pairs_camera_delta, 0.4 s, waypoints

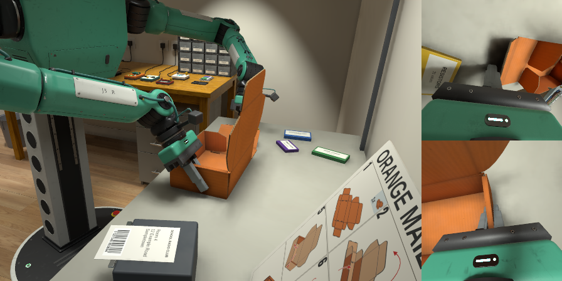R -16 102 746, 54 83 12, -36 36 -86, 9. L 95 -18 1057, -18 98 -2, -31 -8 -95, 0. Base. Camera 1213, 3 -92 -39

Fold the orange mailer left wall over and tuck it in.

R: position x=-1 y=+12 z=+2 rotation rx=-0.4 ry=+0.2 rz=-0.3 grip=-1 | L: position x=-11 y=-2 z=-38 rotation rx=+0.1 ry=+0.0 rz=+0.0 grip=+20 | base forward=+0 left=+0 turn_left=+0.0
